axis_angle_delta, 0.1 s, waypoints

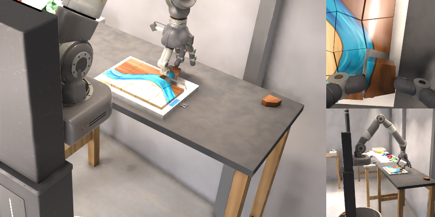R 561 -39 68, 0 0 -100, 100 1 0, 37, tips 0 -31 158, 30 95 176, 0 29 160, -30 96 176. Base. Camera -679 -729 926, 70 40 -59, 55 -83 9

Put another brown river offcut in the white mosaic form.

position: -0.4 0.2 -0.3; rotation: 0.05 0.10 -0.99 4.5; gripper: 2.2; thumb: 0.0 0.6 -0.2; index: 0.0 0.0 0.0; middle: 0.0 -1.1 -0.4; ring: 0.0 0.0 0.0
base: 0.0 0.0 0.0
